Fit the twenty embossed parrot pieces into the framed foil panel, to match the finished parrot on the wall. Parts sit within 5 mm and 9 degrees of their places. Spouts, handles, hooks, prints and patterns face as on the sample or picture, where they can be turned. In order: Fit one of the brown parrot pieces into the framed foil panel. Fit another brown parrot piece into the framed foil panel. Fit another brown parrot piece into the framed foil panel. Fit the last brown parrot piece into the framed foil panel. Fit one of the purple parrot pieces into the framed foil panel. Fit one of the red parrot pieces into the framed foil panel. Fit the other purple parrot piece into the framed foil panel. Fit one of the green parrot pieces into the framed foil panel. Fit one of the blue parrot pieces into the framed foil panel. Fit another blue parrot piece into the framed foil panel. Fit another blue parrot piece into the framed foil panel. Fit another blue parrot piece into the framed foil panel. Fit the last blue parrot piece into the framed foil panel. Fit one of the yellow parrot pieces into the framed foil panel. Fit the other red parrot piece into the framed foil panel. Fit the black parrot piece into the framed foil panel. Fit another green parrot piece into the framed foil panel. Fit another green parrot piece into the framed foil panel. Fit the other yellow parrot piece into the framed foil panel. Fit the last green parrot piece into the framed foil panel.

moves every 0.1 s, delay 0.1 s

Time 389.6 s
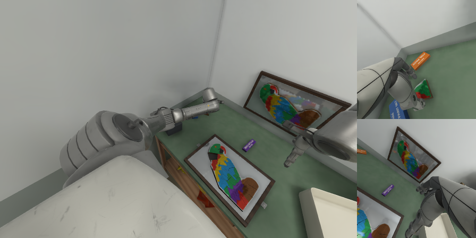C547 R601603306500600500576500564104t509490633i525612635m507613635r489613631e636551220 L556669432500600500480500402040t512488634i516410636m507453580r489456572e480613351 E550547

hold
hold
L500502498
L500506497
L500510497
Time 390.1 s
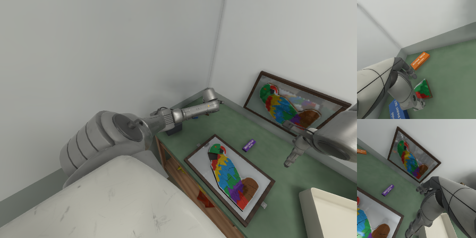C547 R601603306500600500576500564104t509490633i525612635m507613635r489613631e636551221 L556669431500600500480500402040t512488634i516410636m507453580r489456572e480613351 E550547

L500512498i500501500
L500510498t501496500i500505500
L500506498t501493500i500508500
L500502498t502490500i500510499
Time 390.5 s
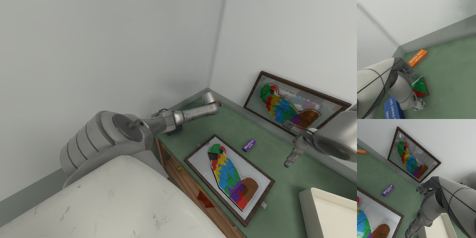C547 R601603306500600500576500564104t509490633i525612635m507613635r489613631e636551221 L556674431500600500480500402039t512487634i516412636m507453580r489456572e482614350 E550547

Lt501492500i500505499
Lt501493500i500505500
Lt499501500m500500499r500500499
L499499499t499499499i501509499m500500496r500500497
